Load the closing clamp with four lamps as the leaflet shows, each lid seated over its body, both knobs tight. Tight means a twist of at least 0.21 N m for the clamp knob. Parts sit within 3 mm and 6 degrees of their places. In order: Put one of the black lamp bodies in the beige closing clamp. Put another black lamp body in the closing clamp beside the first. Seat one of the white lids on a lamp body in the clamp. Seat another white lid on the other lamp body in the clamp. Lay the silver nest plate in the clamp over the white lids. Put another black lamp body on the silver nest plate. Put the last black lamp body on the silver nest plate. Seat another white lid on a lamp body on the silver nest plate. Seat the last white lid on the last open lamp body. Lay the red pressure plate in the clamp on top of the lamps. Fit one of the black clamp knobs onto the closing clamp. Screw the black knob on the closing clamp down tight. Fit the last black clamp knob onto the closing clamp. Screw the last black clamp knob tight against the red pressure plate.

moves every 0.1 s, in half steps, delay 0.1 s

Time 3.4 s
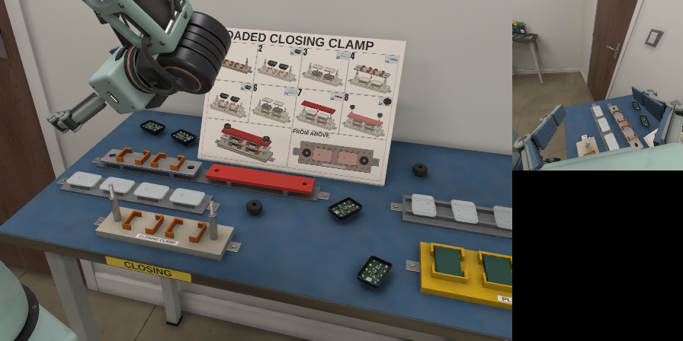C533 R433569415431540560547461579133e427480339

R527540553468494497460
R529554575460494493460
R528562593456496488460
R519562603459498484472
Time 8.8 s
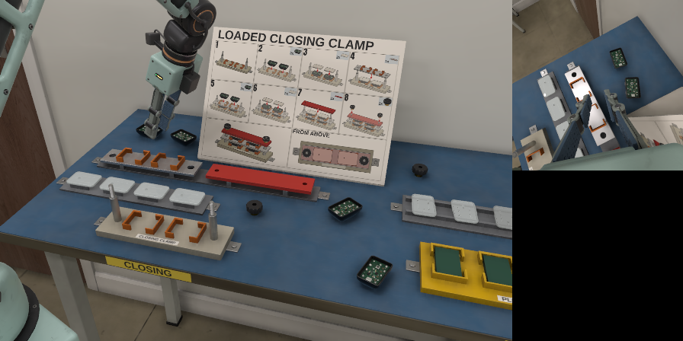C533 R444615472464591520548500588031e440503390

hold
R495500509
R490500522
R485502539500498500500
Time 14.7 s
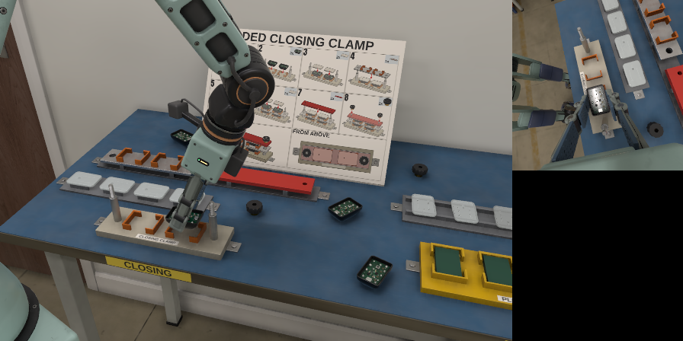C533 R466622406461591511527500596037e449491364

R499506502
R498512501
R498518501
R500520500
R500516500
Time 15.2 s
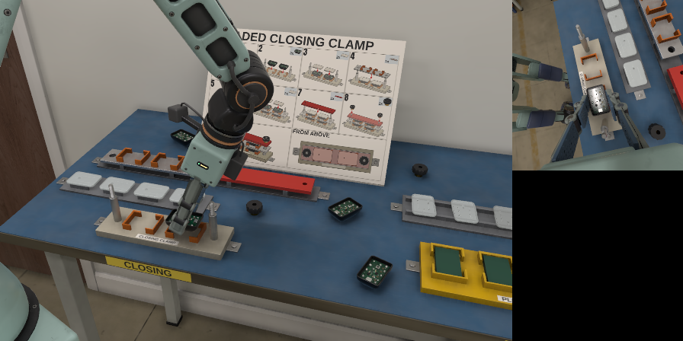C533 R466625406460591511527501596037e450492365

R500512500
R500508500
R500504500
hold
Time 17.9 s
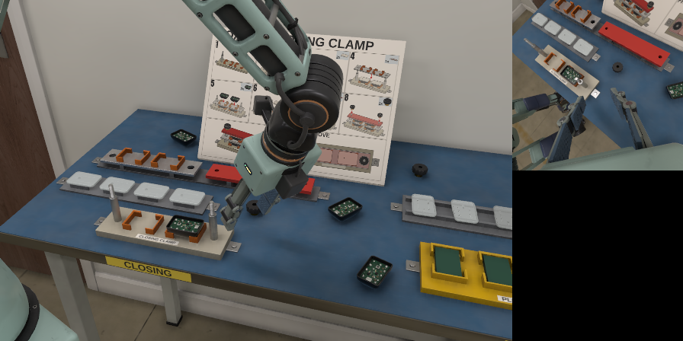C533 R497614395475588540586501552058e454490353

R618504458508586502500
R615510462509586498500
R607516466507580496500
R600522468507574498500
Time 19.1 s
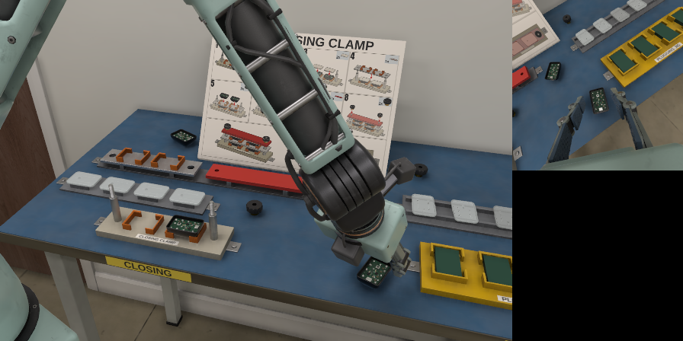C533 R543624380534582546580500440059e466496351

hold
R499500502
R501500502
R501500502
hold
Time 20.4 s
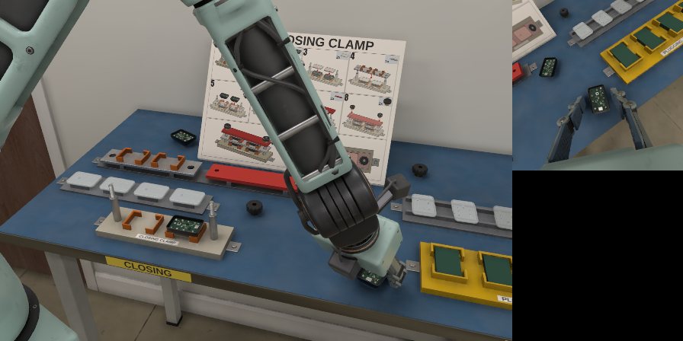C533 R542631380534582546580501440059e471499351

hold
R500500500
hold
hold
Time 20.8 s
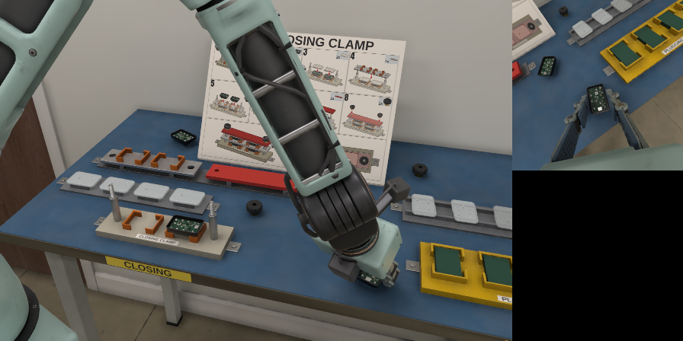C533 R542631380534582546580501440038e471500352

R500500500500500500493
R500500500500500500504
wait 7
R501500498
hold
hold
hold
R498488499
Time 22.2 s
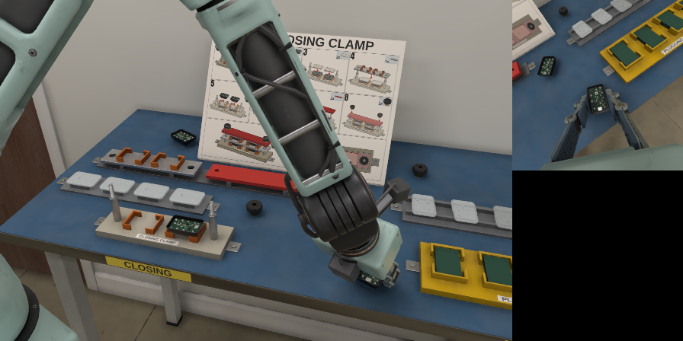C533 R542631380534582546580501440038e472500352

R494474500500498500500
R476460504500488500500
R453450505500474500500
R420452505500456500500
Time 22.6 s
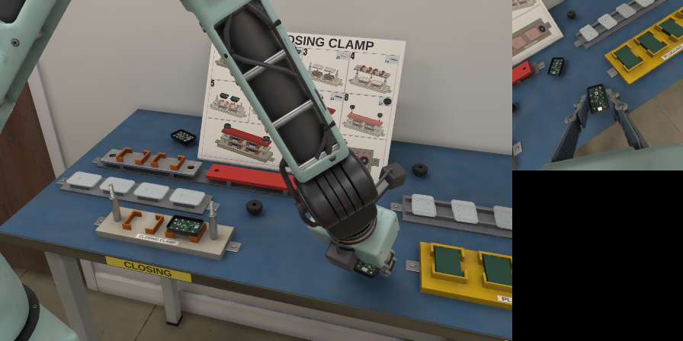C533 R539625381531582548584501445038e467496350

R393458503500442500500
R381468502499436502500
R375476500499432502500
R373484502499430502500
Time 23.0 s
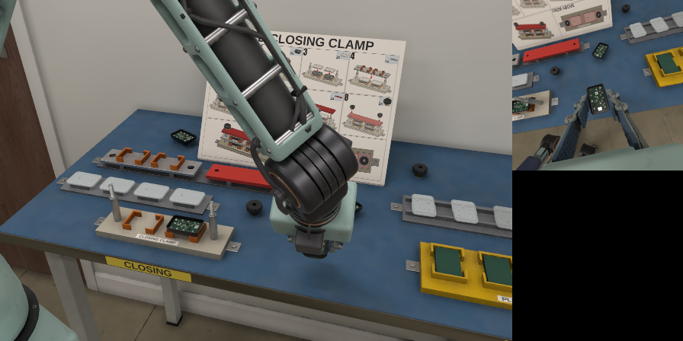C533 R516616381509582556599500485038e457489345

R372488504499430502500
R375492511499430502500
R377496517499430502500
R378500528499428502500
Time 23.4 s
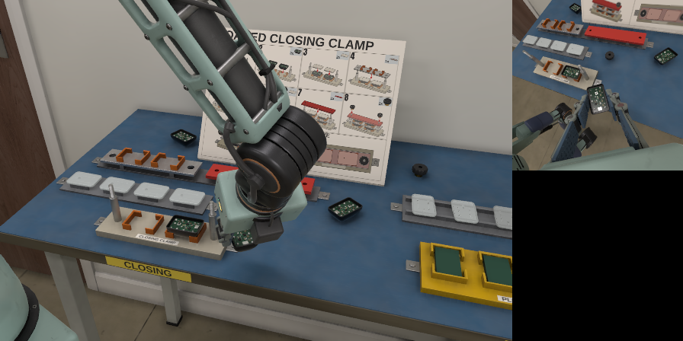C533 R488613383480582553593500536038e450486344

R380504541501428502500
R389508556501432502500
R400512568499436502500
R412516577499442502500
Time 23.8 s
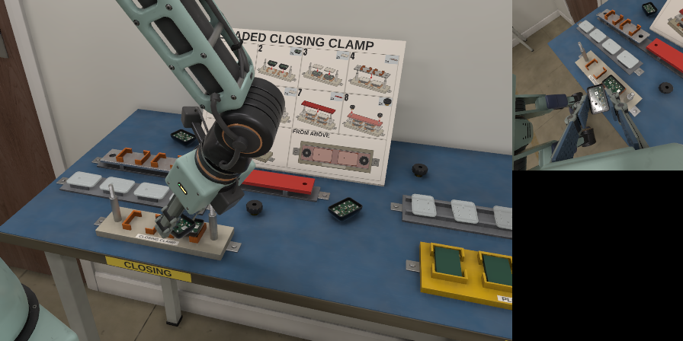C533 R463614392455582536562500578038e446485348

R428520579502450501500
R445524570502462501500
R464524554502474501500
R481522532502486501500
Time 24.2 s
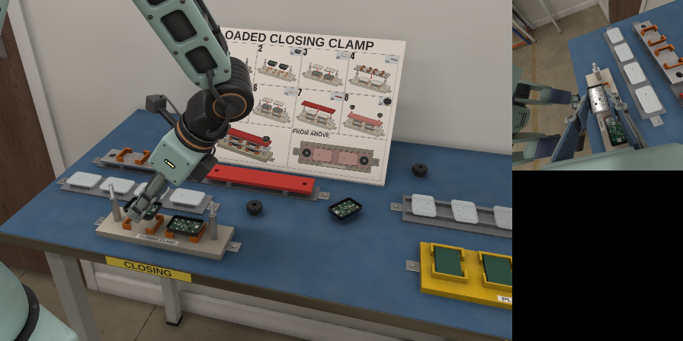C533 R449619408445582517531501595038e449490361

R492518514502494501500
R498510506
hold
hold
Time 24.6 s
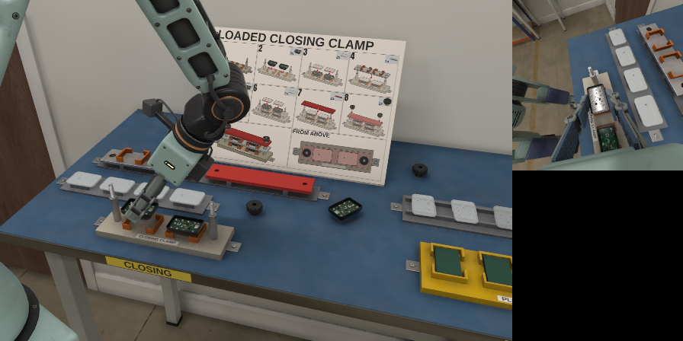C533 R447622411444581515527501596038e451492365

hold
R501506498
R500512500
R500518500
R502520501499500498500
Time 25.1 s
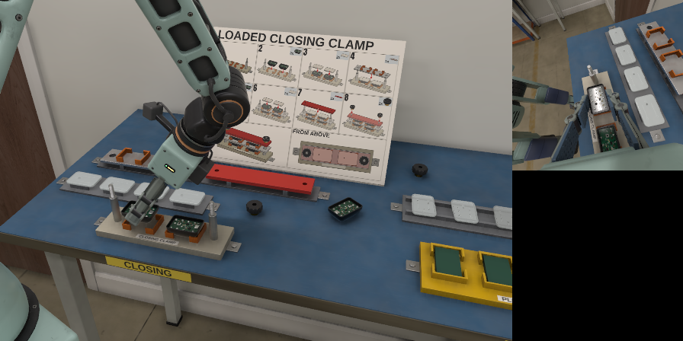C533 R447624411444581515527500596038e452493366

R502518501
R500512500
R500508500
R500504500
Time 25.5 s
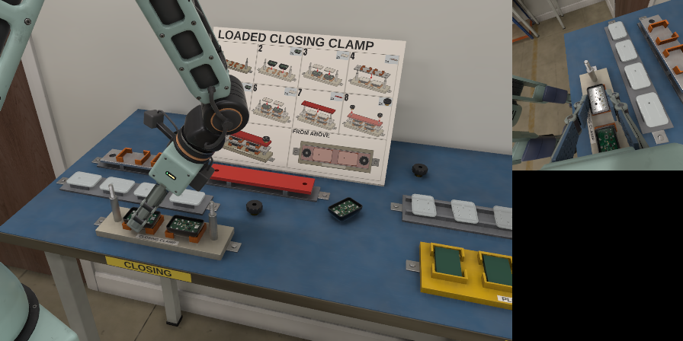C533 R447627411444582515527501596038e454495368

hold
hold
R500500500
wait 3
R500500500500500500520
hold
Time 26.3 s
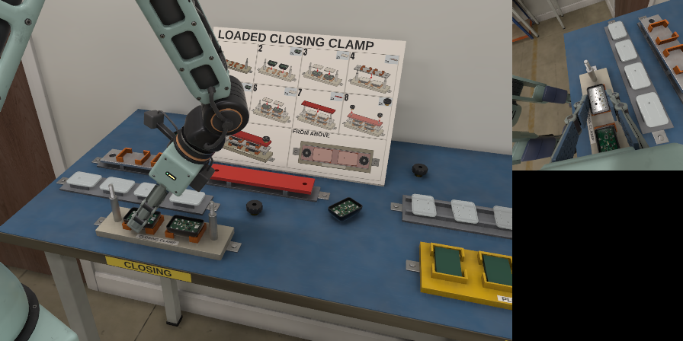C533 R447627411444582515527501596038e454495368

hold
hold
hold
hold
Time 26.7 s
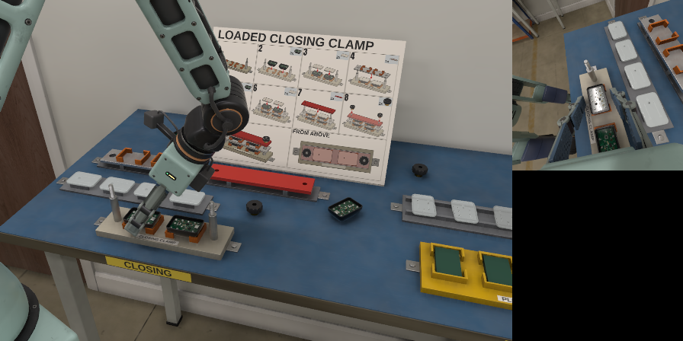C533 R447627411444582515527501596058e454495368

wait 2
R498490499
R494476498
R478462498
R456454502
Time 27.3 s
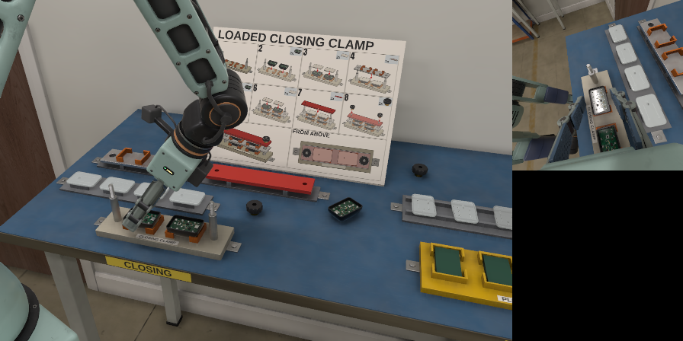C533 R446624411445582515527501596058e452493367

R433456518
R419464537
R418476556
R422486570500500500500
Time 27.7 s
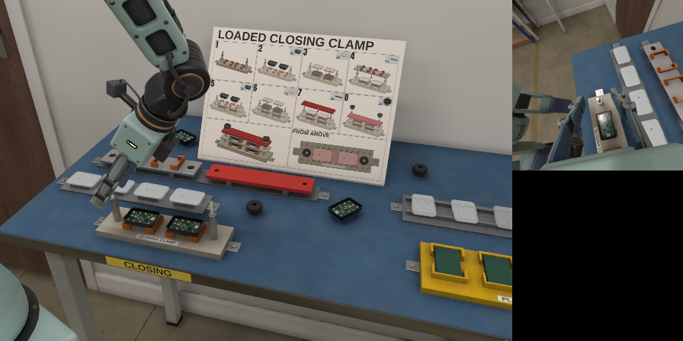C533 R431615417445582515527501596058e442488362

R430496578
R437504584
R445512584
R451518580501500498500
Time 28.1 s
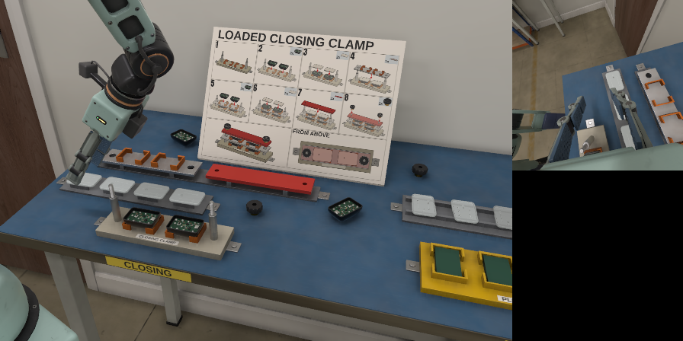C533 R416615434445583514526501596058e438489369

R460522568
R471524552
R486522529
R494520515
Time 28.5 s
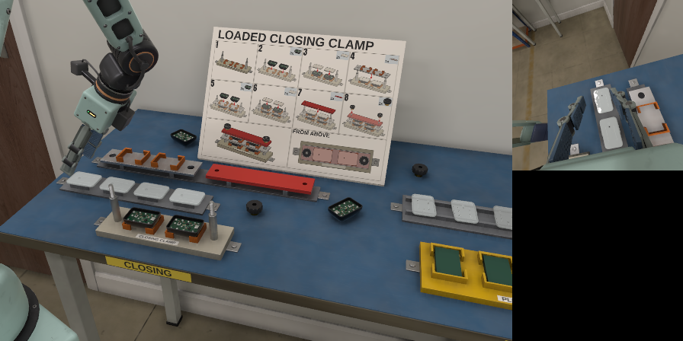C533 R408620447446583513526502597058e437495380

R496512505502502501500
hold
hold
hold
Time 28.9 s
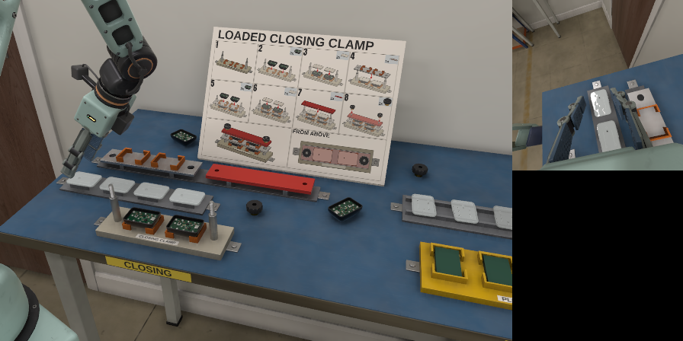C533 R407622448446583514527501596058e438497382

hold
R502508501
R502516499
R502524501
R500530500
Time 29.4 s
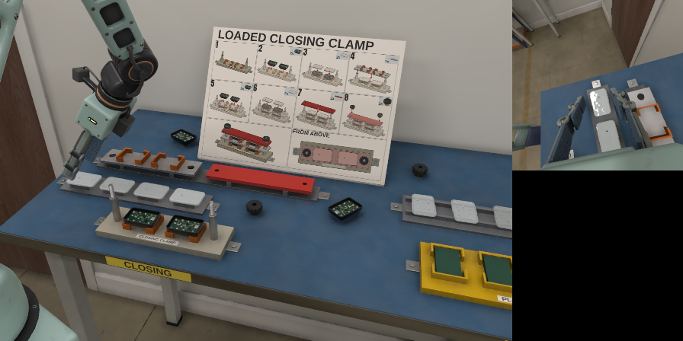C533 R408624448446583514527501596058e438497383

R500526500
R500516500500500500479
R500508500
hold
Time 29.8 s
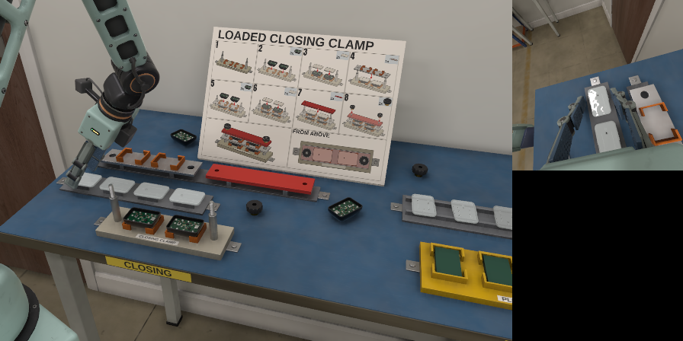C533 R408629448446583514527501596058e440500386

hold
hold
hold
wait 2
R501490498
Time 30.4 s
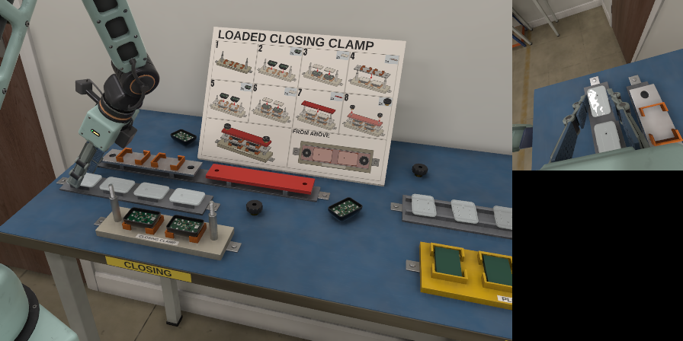C533 R408629448446583514527501596042e440500386

R503474497
R511458489501500498500
R524446475501500498500
R540440459501500496500
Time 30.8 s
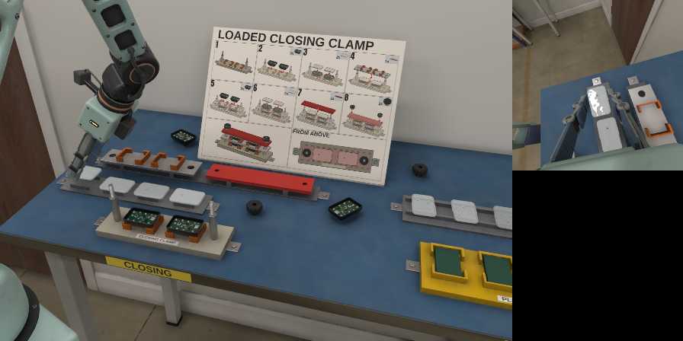C533 R409622446447583515527500596042e439497382

R552442446502500494500
R558448440504498495500
R564454435504498495500
R566464433502500494500
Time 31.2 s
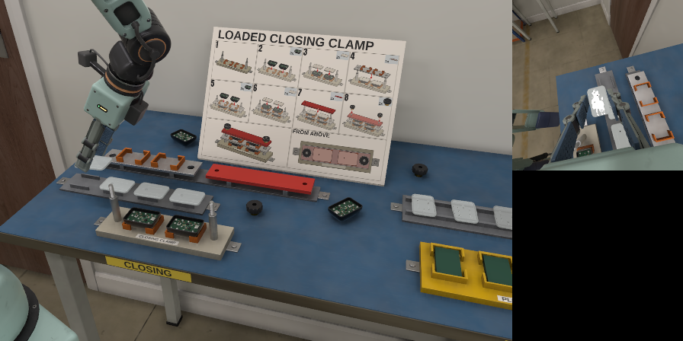C533 R419611436450585517527497596042e435488367

R567472432502500494500
R572482429502498492500
R570498428502498492500
R560526440502500494500
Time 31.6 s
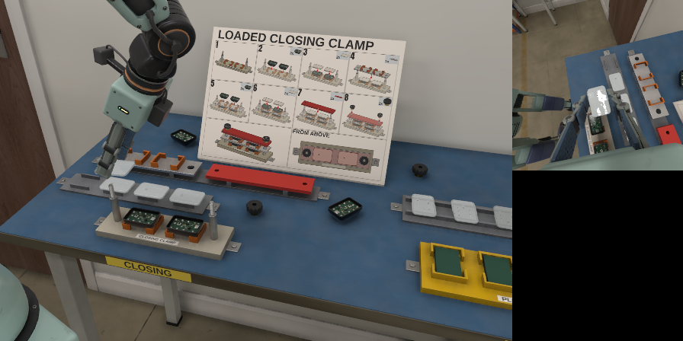C533 R436605419454587520527492596042e433483354

R548550453502500494500
R528560475
R509558490
R501542498
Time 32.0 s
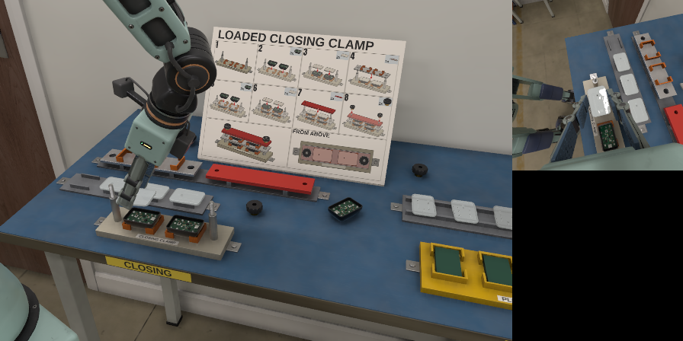C533 R445613411456587521526490596042e437484355

R500526500
R500512500
hold
hold
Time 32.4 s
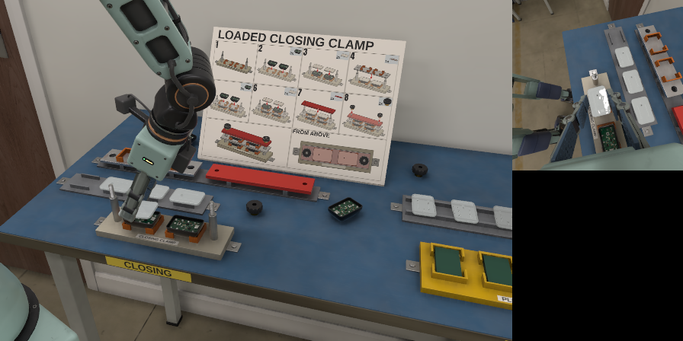C533 R445620411457588521526490596042e441486358

R501508502
R501516502
R500516500
R500510500
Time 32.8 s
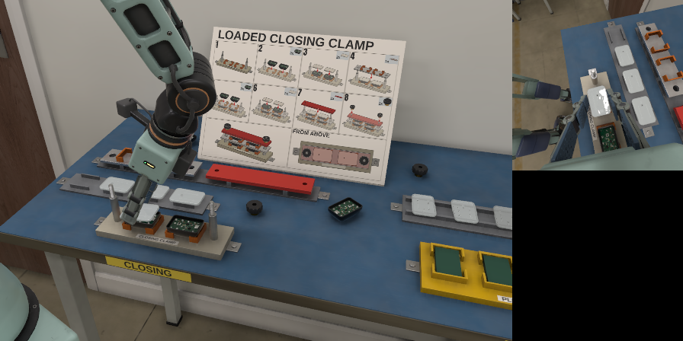C533 R445622411457588521526490596042e442487360

R505504504
R511502505498500501500
R511504505493500509500
R505506504491500516500
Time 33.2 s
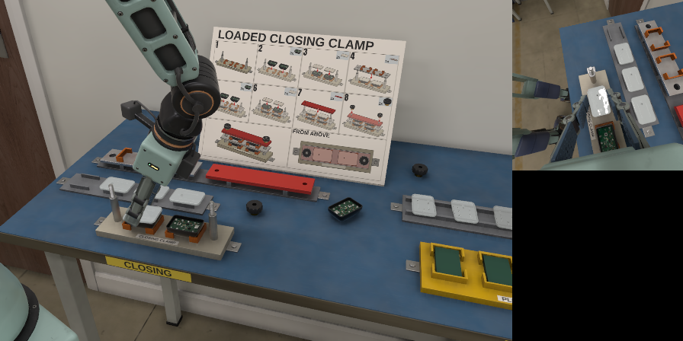C533 R446623411455587520526492596042e444488361

R506506502491500516500
R504506501493500510500
R500504500496500505500
R497502497
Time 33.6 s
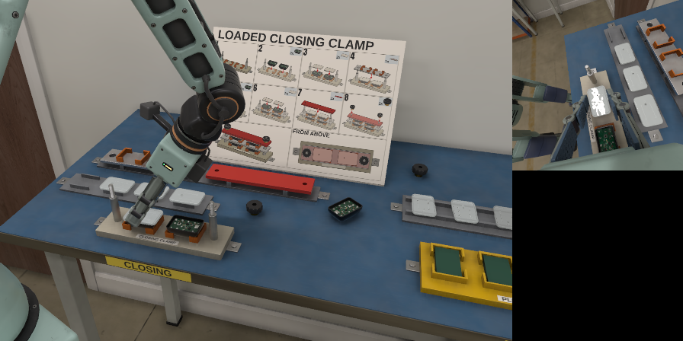C533 R447624412446583514527501596042e450493367

hold
R498502499
hold
hold
R499502502500500500515
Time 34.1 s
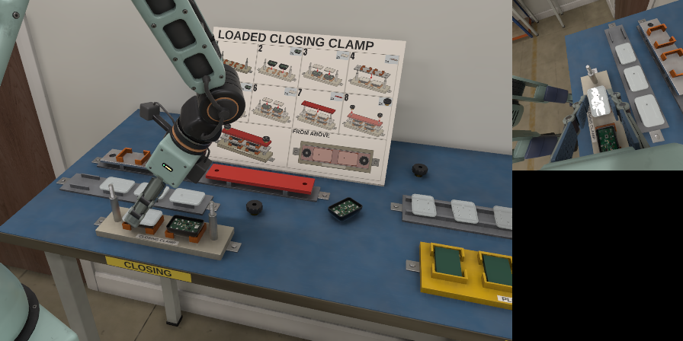C533 R446624412446583514527501596042e451493367

hold
hold
hold
hold
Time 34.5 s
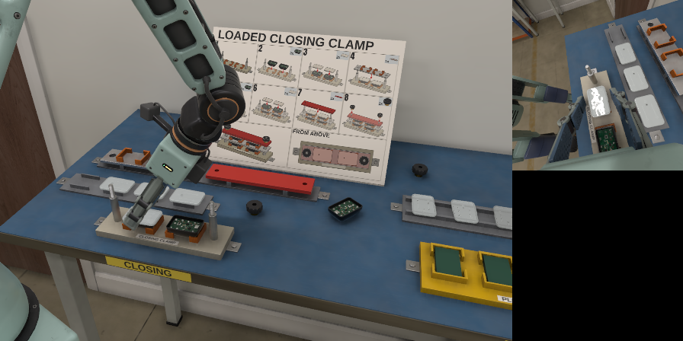C533 R446625412446583514527501596057e451493367

hold
R500488500
R501478504
R504474524
R505474549
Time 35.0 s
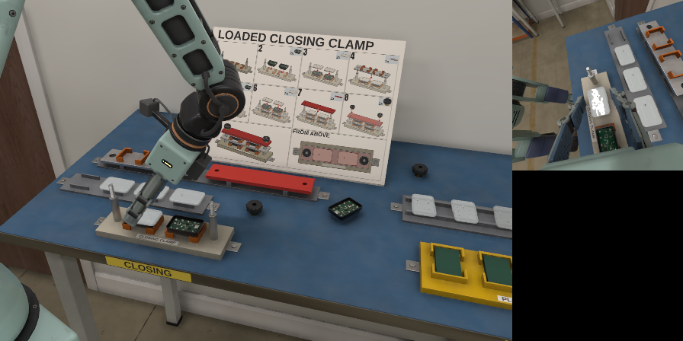C533 R446623412446583514527501596058e449492366

R501480571
R493486583
R476492587
R455498579
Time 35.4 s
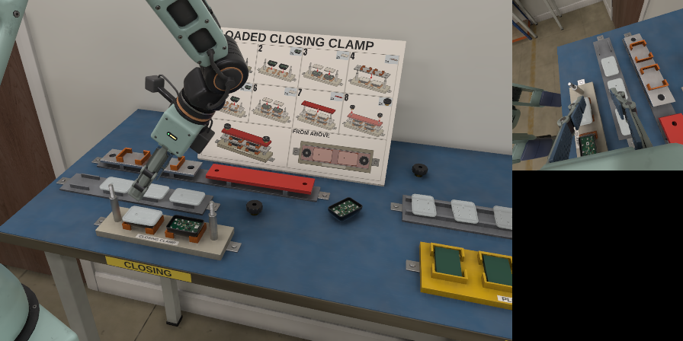C533 R447618426446583514527501596057e449494371

R439504562
R431508547
R436512530
R448516516
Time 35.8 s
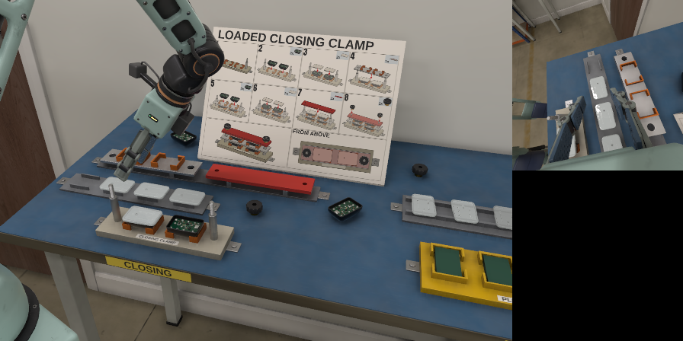C533 R435618441446583514526501596058e445496377

R468516510
R484514504
R494508500
hold
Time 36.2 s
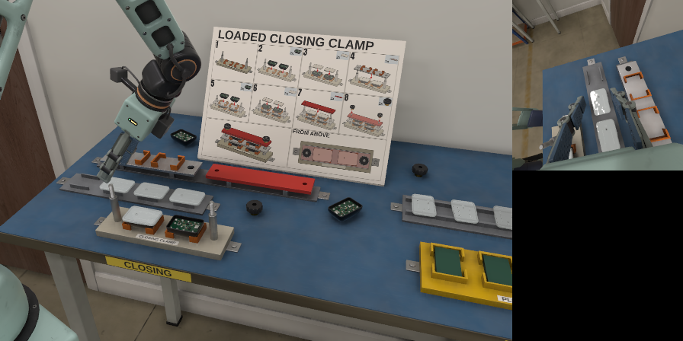C533 R427622443446583514527501596058e444497380

hold
hold
R502506501
R502516501
R501526502
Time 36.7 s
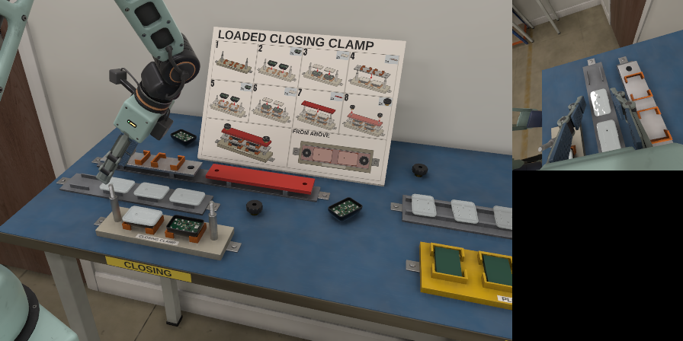C533 R427622443446583514527501596058e444497380

R500530500
R500524500
R500516500500502500479
R500508500
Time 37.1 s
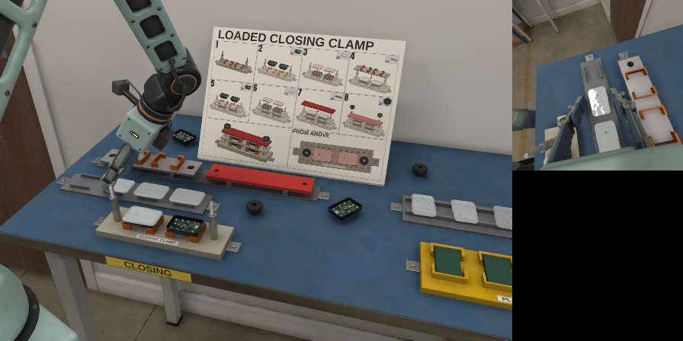C533 R427627443446583514527501596058e446500383

R500504500
R500502500
hold
hold
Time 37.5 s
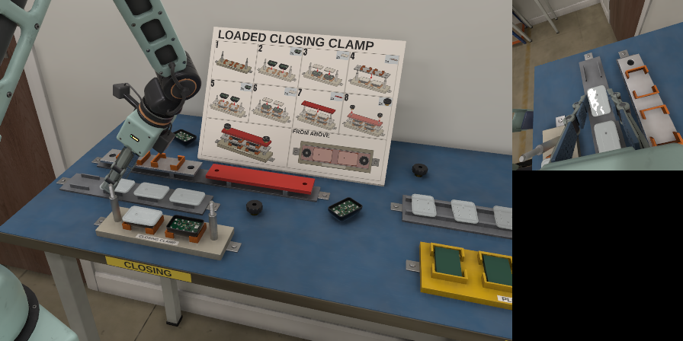C533 R427629443446583515527501596042e446500383

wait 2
R500490500
R503476497
R514462485502500499500
R528454473
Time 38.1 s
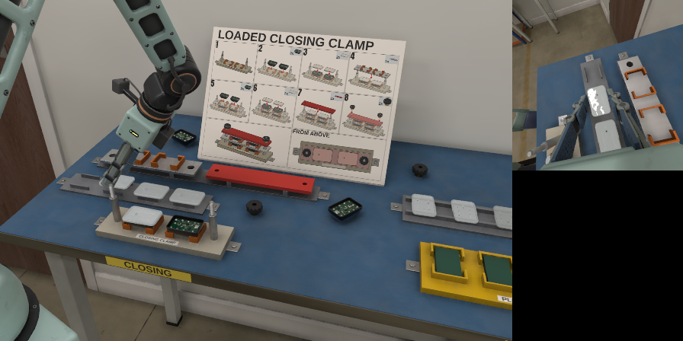C533 R427626443446583515528501596042e445499382

R546456455501498496500
R560464440502498494500
R566472433502500494500
R569482430502500494500
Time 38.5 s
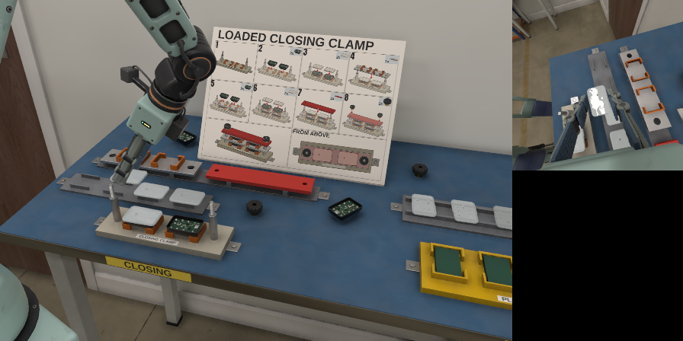C533 R438617432449584517527497596042e444492371

R571492431502500492500
R571496431502500492500
R569502432502500494500
R563508437502500494500
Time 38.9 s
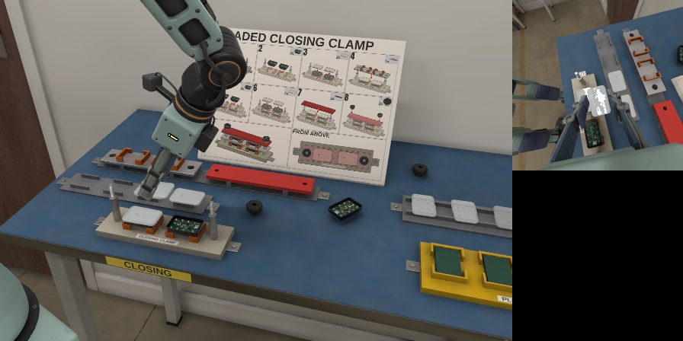C533 R454615417453586519528493596042e445489362

R552516448502500494500
R540520459502498494500
R525520476
R511518489
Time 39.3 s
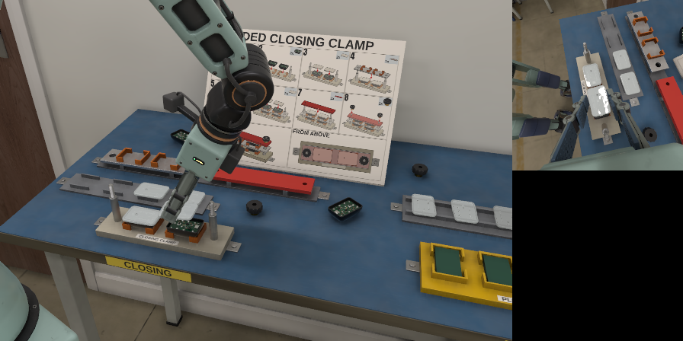C533 R464618406456588521527490596042e448489359

R503510497
hold
R500500500
hold
R500502500
R500508500
